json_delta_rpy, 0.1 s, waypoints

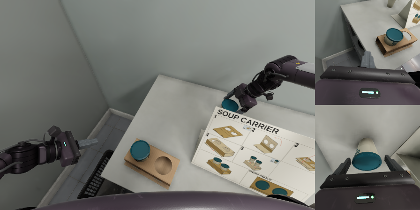R 536 -385 921, 4 39 -92, -100 9 -1, 104. L 357 238 969, 45 -65 -62, -82 -57 0, 0. Base. Camera 129 -3 1509, 59 -3 -80, -4 -100 0

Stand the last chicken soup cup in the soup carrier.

{"right": {"position": {"x": -0.1, "y": -1.4, "z": 0.0}, "rotation": {"roll": -24.4, "pitch": 2.6, "yaw": 3.0}}, "left": {"position": {"x": -0.2, "y": 0.2, "z": -0.1}, "rotation": {"roll": 0.2, "pitch": 0.1, "yaw": -0.3}, "grip": 0.03}, "base": {"forward": -0.3, "left": 0.1, "turn_left": 0.0}}
